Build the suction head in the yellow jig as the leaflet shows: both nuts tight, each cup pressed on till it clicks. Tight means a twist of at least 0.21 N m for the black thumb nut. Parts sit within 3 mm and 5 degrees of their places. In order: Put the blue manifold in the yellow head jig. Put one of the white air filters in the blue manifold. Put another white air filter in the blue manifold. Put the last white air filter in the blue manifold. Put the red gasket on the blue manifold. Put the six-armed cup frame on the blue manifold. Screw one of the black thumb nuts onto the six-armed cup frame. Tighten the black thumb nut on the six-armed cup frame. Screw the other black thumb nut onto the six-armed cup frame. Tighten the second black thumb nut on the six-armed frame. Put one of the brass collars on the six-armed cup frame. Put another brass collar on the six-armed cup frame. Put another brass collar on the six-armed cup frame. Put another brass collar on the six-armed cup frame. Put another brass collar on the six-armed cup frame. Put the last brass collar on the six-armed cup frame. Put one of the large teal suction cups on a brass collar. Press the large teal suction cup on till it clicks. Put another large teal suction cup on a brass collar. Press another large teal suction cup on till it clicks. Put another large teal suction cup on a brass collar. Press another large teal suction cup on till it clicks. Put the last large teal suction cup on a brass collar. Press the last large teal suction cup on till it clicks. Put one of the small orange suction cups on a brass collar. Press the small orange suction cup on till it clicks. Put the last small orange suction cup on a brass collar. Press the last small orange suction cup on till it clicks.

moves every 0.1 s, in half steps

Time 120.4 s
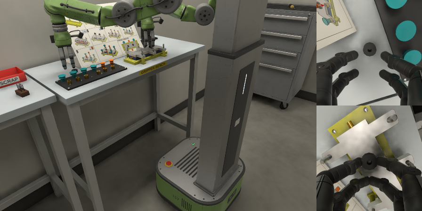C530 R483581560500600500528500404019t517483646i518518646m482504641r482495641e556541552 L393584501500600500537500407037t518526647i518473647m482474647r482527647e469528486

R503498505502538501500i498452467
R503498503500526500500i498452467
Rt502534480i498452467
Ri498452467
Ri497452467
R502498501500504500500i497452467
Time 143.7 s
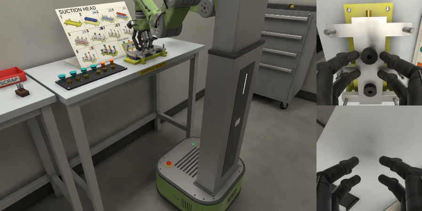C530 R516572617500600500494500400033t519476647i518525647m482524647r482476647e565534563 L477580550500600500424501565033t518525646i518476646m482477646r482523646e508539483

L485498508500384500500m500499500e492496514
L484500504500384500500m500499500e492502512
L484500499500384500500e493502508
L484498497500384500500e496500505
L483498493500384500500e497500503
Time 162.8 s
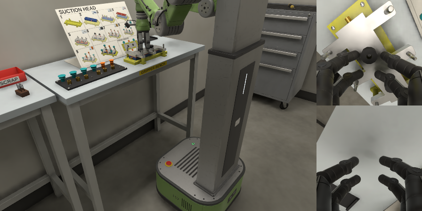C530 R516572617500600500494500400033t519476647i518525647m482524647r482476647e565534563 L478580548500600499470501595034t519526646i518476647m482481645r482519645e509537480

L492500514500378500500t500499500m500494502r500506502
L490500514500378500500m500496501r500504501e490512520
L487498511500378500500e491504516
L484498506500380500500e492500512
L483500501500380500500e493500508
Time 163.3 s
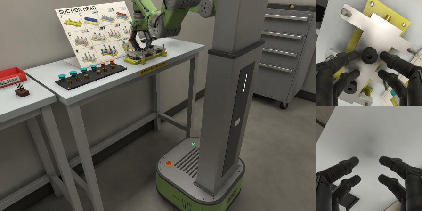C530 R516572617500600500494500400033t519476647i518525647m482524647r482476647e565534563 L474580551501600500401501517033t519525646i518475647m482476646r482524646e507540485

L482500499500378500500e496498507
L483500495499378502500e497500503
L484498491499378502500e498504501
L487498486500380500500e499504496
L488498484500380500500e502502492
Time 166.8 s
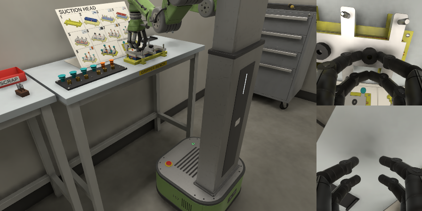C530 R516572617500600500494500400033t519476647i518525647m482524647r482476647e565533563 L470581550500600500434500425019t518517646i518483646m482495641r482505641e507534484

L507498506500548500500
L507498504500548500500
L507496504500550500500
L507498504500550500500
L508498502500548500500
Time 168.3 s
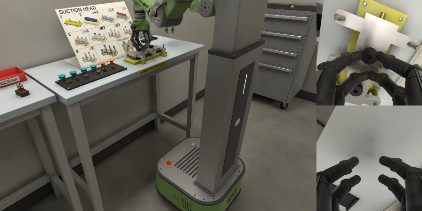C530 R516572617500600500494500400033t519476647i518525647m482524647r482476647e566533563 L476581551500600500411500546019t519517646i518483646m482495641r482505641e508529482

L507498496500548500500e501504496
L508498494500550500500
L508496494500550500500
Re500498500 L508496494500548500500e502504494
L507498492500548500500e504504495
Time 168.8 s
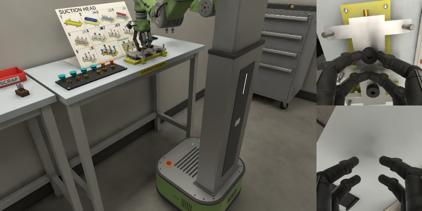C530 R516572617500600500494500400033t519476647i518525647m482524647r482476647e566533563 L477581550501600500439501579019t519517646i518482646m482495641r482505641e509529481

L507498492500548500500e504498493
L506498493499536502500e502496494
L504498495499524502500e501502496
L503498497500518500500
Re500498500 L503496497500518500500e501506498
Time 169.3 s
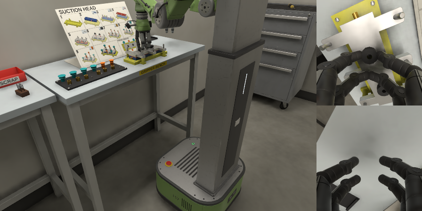C530 R516572617500600500494500400033t519476647i518525647m482524647r482476647e566533563 L478581549500600499460501592019t520517646i518482646m482495641r482505641e509529479

L501498498500498500500e500500500
hold
hold
hold
Lt499466481i501547468
L502498499500504500500
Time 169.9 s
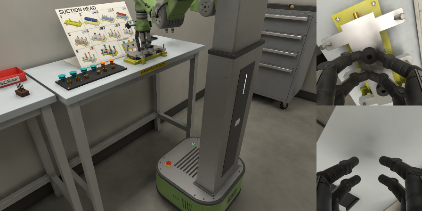C530 R516572617500600500494500400033t519476647i518525647m482524647r482476647e566532563 L478581549500600499458501591019t520517646i518483646m482495641r482505641e509529480

L503498497502516501500e501504496
L504498493502530501500
L505498491501538502500
L502498492499538502500
L502498494500526500500
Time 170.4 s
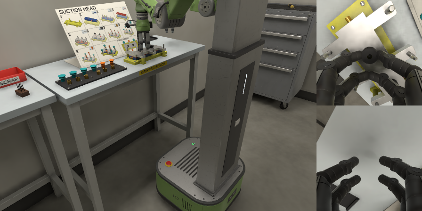C530 R516572617500600500494500400033t519476647i518525647m482524647r482476647e566533563 L478581548500600500482500598019t521517646i518483646m482495641r482505641e510529478

L501498496500514500500t497466481i501547468
Li501547467
Li502547467
Li502547467e500506500
L501498496502510501500i502547467
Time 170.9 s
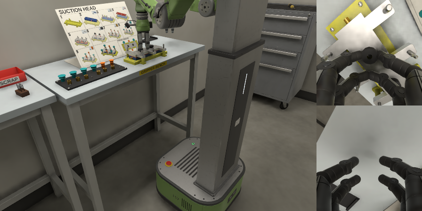C530 R516572617500600500494500400033t519476647i518525647m482524647r482476647e566533563 L478581547500600500485500599019t520517646i518482646m482495641r482505641e510529478

L502498494502518501500i502547467
L501498496500516500500i502547468
Lt498466480i502547468
Li502547468
Li502547468
Lt498472486i502540477m500526483r500474483
Lt499489496i501517494m500511495r500489495
Lt500501500i500500501m500500501r500500501
Lt500501500i500499500m500499500r500501500
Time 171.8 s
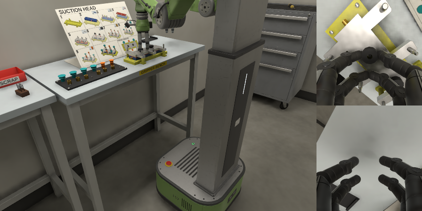C530 R516572617500600500494500400033t519476647i518525647m482524647r482476647e566533563 L478580547500600500492500600023t521520646i518481647m482494643r482506643e510529478

Lt500501499i500499499m500499499r500501499
Lt500501500i500499499m500499499r500501499
L502498499500502500500t499505499i500496499m500494500r500506500
Lt498506501i500495500m500488503r500512503
Lm500486504r500513504
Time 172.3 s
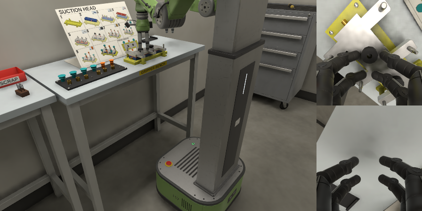C530 R516572617500600500494500400033t519476647i518525647m482524647r482476647e566533563 L479580547500600500494500600033t519525646i518476646m482486644r482514644e510529478

Lt499500500i500498500m500489503r500511503
L501500498t500499500m500493502r500507502
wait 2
Lm500499500r500502500
Lm500499500
Lr500501500
L501496498
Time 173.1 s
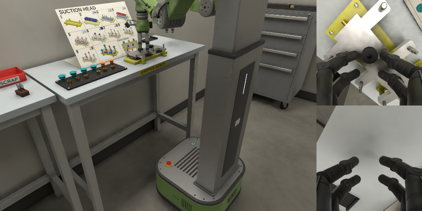C530 R516572617500600500494500400033t519476647i518525647m482524647r482476647e566533563 L478581547500600500494500600034t519525646i518475646m482476646r482524646e510529478

L501484498
L501470498
L501462498
L502464499
L502476499
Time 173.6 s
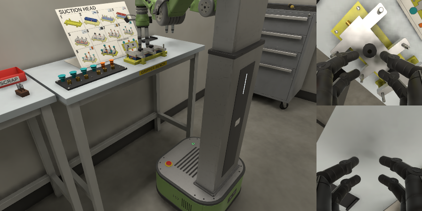C530 R516572617500600500494500400033t519476647i518525647m482524647r482476647e566533563 L478574547500600500494500600034t519525646i518475646m482476646r482525646e510526478

hold
hold
hold
L484500491t499498500i500502500m500502500r500499500
Re500498500 L461498483t499497499i500504499m500504499r500496499e496512505
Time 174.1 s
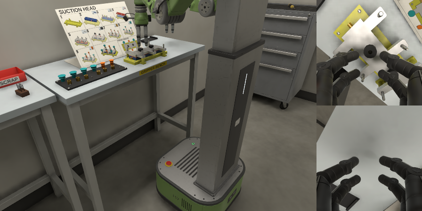C530 R516572617500600500494500400033t519476647i518525647m482524647r482476647e566533563 L476573546500600500494500600032t518524646i518476646m482477646r482524646e510525478

L436498475500502500500t500486496i500520494m500519494r500481494
L415500469500504500500t500497500i500503500m500502500r500497500
L397500462499504502500t500491497i500513496m500513496r500487496
L388498457499504502500t500505502i500493503m500493503r500507503
L388498457499506502500
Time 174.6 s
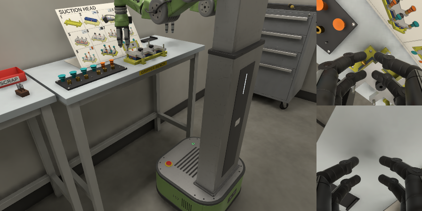C530 R516572617500600500494500400033t519476647i518525647m482524647r482476647e566533563 L451573537501600500497500600015t518517645i518486645m482486644r482514644e505526483

L392498456499506502500
L403498453501506502500t500502501m500496501
L417498449501504502500
L430498438499504502500
L441498429499504504500
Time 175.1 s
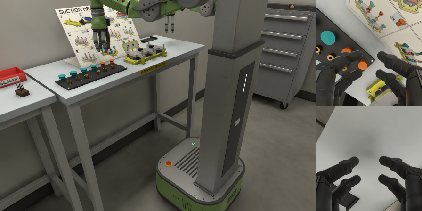C530 R516572617500600500494500400033t519476647i518525647m482524647r482476647e566533563 L429573523501600501502499600024t518520647i518480646m482480646r482520646e495523487

L456498421499504502500
L471500413499504502500
L484500404499504502500
L492500398499506502500
L498506391
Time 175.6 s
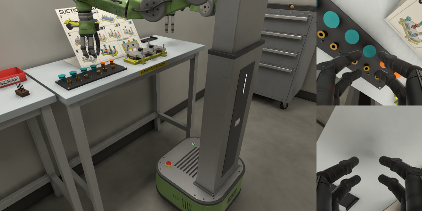C530 R516572617500600500494500400033t519476647i518525647m482524647r482476647e566533563 L422573499500600502506498600024t518520647i518480646m482480646r482520646e496523482

L500514392498504501500
L502526407
L502536430498502499500
L502540457498502499500
L502500499500500500500
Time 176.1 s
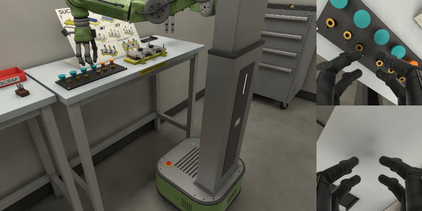C530 R516572617500600500494500400033t519476647i518525647m482524647r482476647e566533563 L422576486500600501507499600024t518520647i518480646m482480646r482520646e499524479

hold
hold
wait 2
L502500501
R501500502 L501500502 B499501500
R498500506 L500500506 B497501500
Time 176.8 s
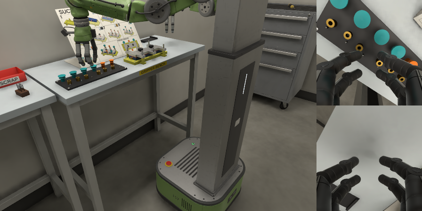C530 R516572617500600500494500400033t519476647i518525647m482524647r482476647e566533563 L422576486499600501507499600024t518520647i518480646m482480646r482520646e499524479

R498498508 L498500508 B495502500
R497498510 L497500510 B494502500
R497498512 L497498512 B493503500
R493498517 L496498515 B491504500
R492498521 L492498521 B490505500
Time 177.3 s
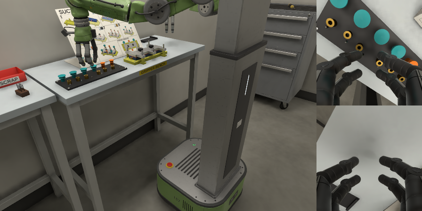C530 R516572617500600500494500400033t519476647i518525647m482524647r482476647e565532562 L422576486499600501507499600024t518520647i518480646m482480646r482520646e499524476

R492498521 L491500522 B489505500
R491498522 L491500522 B488505500
R491500524 L491498524 B486506500
R490498526 L490498526 B486506500
R490498526 L490498528 B485506500
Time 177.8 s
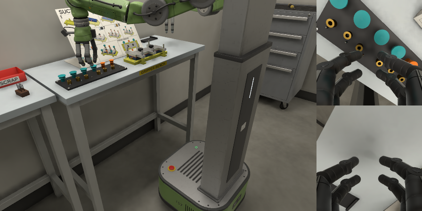C530 R516572617500600500494500400033t519476647i518525647m482524647r482476647e564531561 L422576486500600501507499600024t518520647i518480646m482480646r482520646e498524471

R489498530 L487498530 B485506500
R489500532 L489498530 B484507500
R489496530 L489498530 B484507500
R489498530 L487498530 B484507500
R490498528 L487498530 B485507500
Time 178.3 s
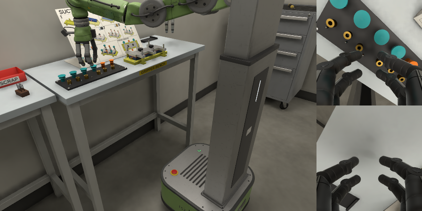C530 R516572617500600500494500400033t519476647i518525647m482524647r482476647e563530560 L422576486500600501507499600024t518520647i518480646m482480646r482520646e496524465

R488498528 L489498530 B485506501
R488498528 L490500528 B485506501
R490498528 L490500526 B486506500
R493498525 L491498524 B487506500
R491498522 L491498524 B487505500
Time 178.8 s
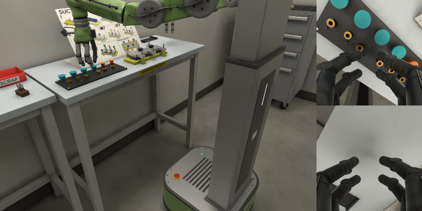C530 R515572617500600500494500400033t519476647i518525647m482524647r482476647e562528558 L422576485500600501507499600024t518520647i518480646m482480646r482520646e495524461

R492500521 L492498521 B488505500
R494498519 L495498517 B490505500
R495498517 L495498517 B492504500
R494498515 L496500515 B493503500
R497500512 L497498512 B494502500
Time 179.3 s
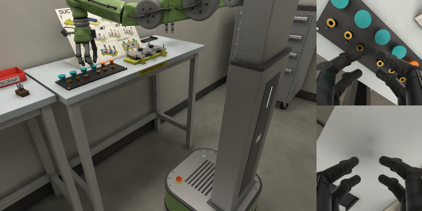C530 R515572617500600500494500400033t519476647i518525647m482524647r482476647e561526558 L422576485500600501507499600024t518520647i518480646m482480646r482520646e494524458

R500500508 L498498508 B495502500
R501498504 L499498504
B498501500
L502498501
hold
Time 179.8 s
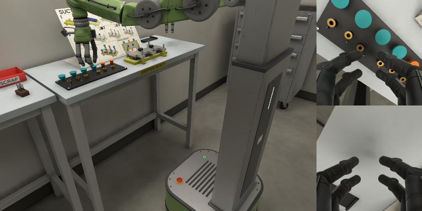C530 R516572617500600500494500400033t519476647i518525647m482524647r482476647e562526557 L422576485499600501507499600024t518520647i518480646m482480646r482520646e494524457

hold
L501490488498500499500
L502488478
L503506474498500499500
L503530476
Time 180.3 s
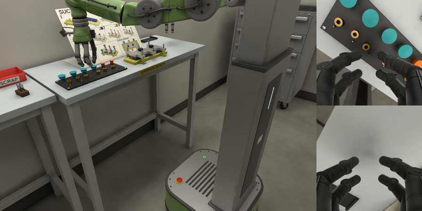C530 R516572617500600500494500400033t519476647i518525647m482524647r482476647e562526557 L423576481500600500507500600024t518520647i518480646m482480646r482520646e495524456

L503540484
L502538492500502500500
L502524499
hold
hold
hold
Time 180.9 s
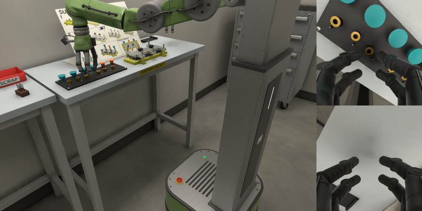C530 R516572617500600500494500400033t519476647i518525647m482524647r482476647e562526557 L423583480500600500508500600024t518520647i518480646m482480646r482520646e496527455

hold
L501508498
L501518498
L502524499
L502524499
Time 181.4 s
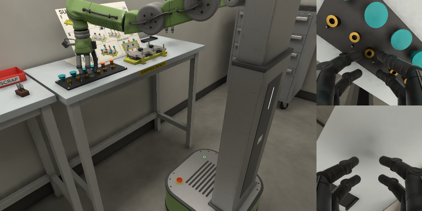C530 R516572617500600500494500400033t519476647i518525647m482524647r482476647e562526557 L423587480500600500508500600024t518520647i518480646m482480646r482520646e496528455

L502520501
L502514499
hold
hold
hold
Lt500495500i500505500m500504500r500496500
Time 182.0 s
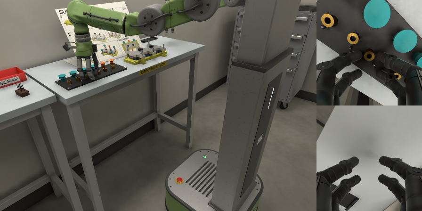C530 R516572617500600500494500400033t519476647i518525647m482524647r482476647e562526557 L423589480500600500508500600024t518520647i518480646m482480646r482520646e496530455

L500500500
Lt500495500m500504500r500496500
Lt500495500i500505500m500504500r500496500
L502498499m500504500r500496500
Lt500499499i500503499m500502499r500498499
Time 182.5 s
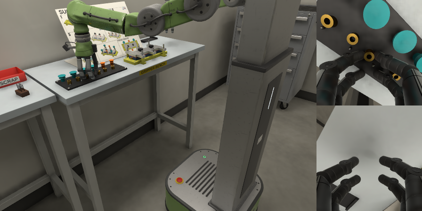C530 R516572617500600500494500400033t519476647i518525647m482524647r482476647e562526557 L423590480500600500508500600014t518514647i518485647m482486646r482514646e496530455

Lt500496498i500508497m500505498r500495498
Lt500492496i500513494m500509496r500491496
Lt500491496m500510496r500490496
Lt500490496i500513495m500508497r500492497
hold
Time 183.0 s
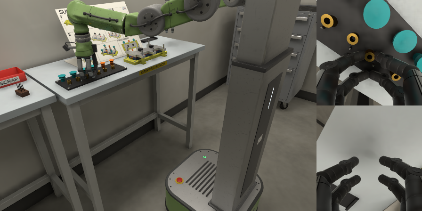C530 R516572617500600500494500400033t519476647i518525647m482524647r482476647e562526557 L423590480500600500508500600011t518514646i518487646m482494643r482506643e496530455

hold
L502488499
L502468499
L507450504
L516442511
